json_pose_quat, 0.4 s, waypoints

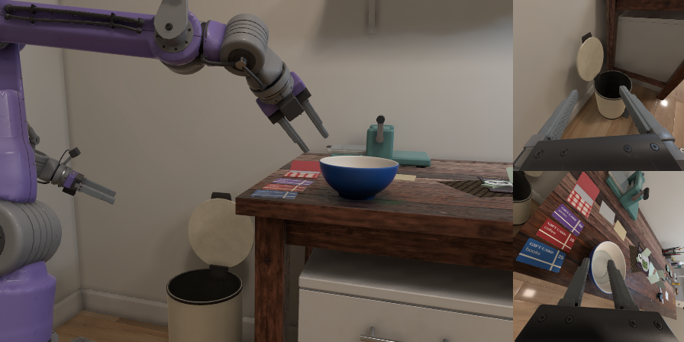R 253 -587 873, 68 -33 -65, 21 -76 61, 34. L 532 89 639, 50 -72 -49, -82 -57 0, 80. Camera -520 -724 956, 94 30 -18, 31 -95 0
{"right": {"position": [0.253, -0.587, 0.873], "rotation": [0.268, 0.881, 0.219, 0.321], "gripper": 0.034}, "left": {"position": [0.532, 0.089, 0.639], "rotation": [0.233, 0.764, -0.399, 0.451], "gripper": 0.080}}

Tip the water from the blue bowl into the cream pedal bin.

{"right": {"position": [0.260, -0.593, 0.854], "rotation": [0.268, 0.882, 0.219, 0.321]}, "left": {"position": [0.532, 0.089, 0.640], "rotation": [0.232, 0.765, -0.397, 0.451]}}
